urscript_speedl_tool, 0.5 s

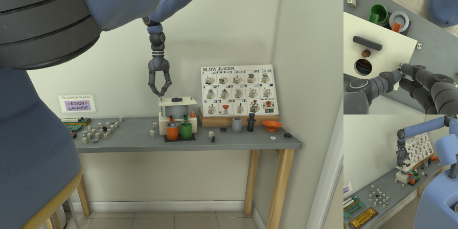R -69 205 949, -1 100 0, -93 -1 -37, 0, tips 0 -11 177, 15 9 179, -15 8 179. Base. Camera 426, -1 33 94, 100 4 0

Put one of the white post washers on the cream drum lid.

speedl(in_tool([0.011, 0.000, 0.022, 0.00, 0.00, 0.00]), a=5)
rq_move(255)
set_thumb([0.000, 0.000, 0.000])
set_index([0.000, 0.000, 0.000])
set_middle([0.000, 0.000, 0.000])
set_base([0.000, 0.000, 0.000])
